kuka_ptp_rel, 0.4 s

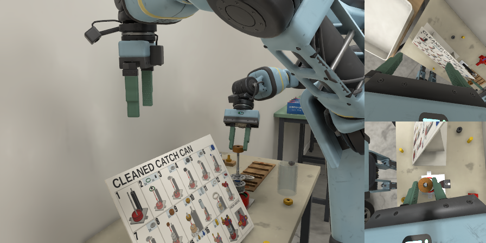R joints 101 51 -97 118 -72 59 -37, 366 -110 205, -8 52 -85, 99 15 0, 34. L joints -20 129 43 98 -55 93 -125, 402 356 411, 0 0 -100, 40 -92 0, 110. Torso joints 517. Base. Camera 21 866 515, 48 -85 -21, -87 -49 -2

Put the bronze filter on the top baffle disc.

R: PTP_REL {A1 -6.21, A2 -0.83, A3 -2.68, A4 -1.56, A5 -5.89, A6 -4.60, A7 -1.75}
R: GRIP(29.9)
